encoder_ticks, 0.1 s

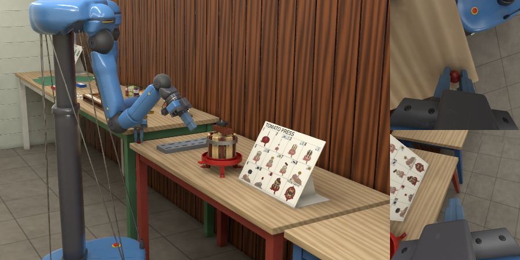R joints 38 8 128 1 -94 0, 460 -514 1093, 53 -41 -75, -61 -79 0, 0. L joints 64 -6 94 4 -99 -158, 212 450 777, -2 -21 -98, -100 8 1, 21. Torso joints 745. Base. Camera 317 -2834 1673, 6 97 -25, 100 -7 0
2485,2141,3504,2054,975,2046,0,2776,1975,3118,2094,924,246,21,745,0,0,2048

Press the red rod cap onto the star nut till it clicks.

2485,2141,3504,2054,975,2046,0,2776,1975,3117,2094,924,246,0,745,0,0,2048
